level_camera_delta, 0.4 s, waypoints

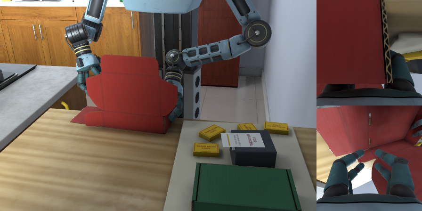R -248 498 1168, 28 87 -40, 88 -40 -25, 23, tips 18 -19 131, 19 21 131, -19 21 131, -19 -20 132. L 13 579 1088, -18 73 -66, 97 1 -24, 4, tips 18 14 130, 19 -7 130, -19 -8 131, -19 13 131. Base. Camera 616, -2 44 90, 100 3 0

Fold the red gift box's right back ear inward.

R495482466489507499486t500507498i500490498m500489498r500512497 L500500500500500500496t500492497i500515493m501514493r500483492 B500500500
